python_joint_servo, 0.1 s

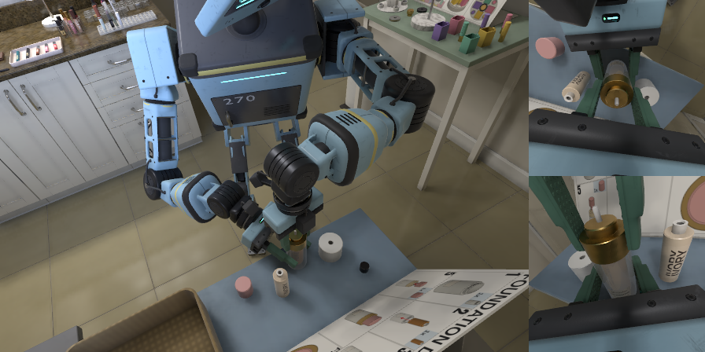R joints 61 15 -42 107 -150 43 3, 579 43 46, 64 71 -29, 75 -66 1, 46. L joints 124 13 -85 75 -90 96 -86, 575 39 104, 1 0 -100, -52 85 0, 45. Torso joints 337. Base. Camera 943 1 708, -68 -1 -74, 10 99 -11
right.servo_j([1.059, 0.257, -0.736, 1.862, -2.627, 0.756, 0.048])
right.gripper.move(0.046)
left.servo_j([2.157, 0.225, -1.482, 1.317, -1.570, 1.667, -1.501])
left.gripper.move(0.045)
torso.move(0.337)
base.move(0.000, 0.000, 0.000)

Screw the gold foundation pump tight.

right.servo_j([1.061, 0.263, -0.737, 1.862, -2.613, 0.751, 0.043])
right.gripper.move(0.036)
left.servo_j([2.157, 0.221, -1.481, 1.308, -1.570, 1.668, -1.518])
left.gripper.move(0.035)
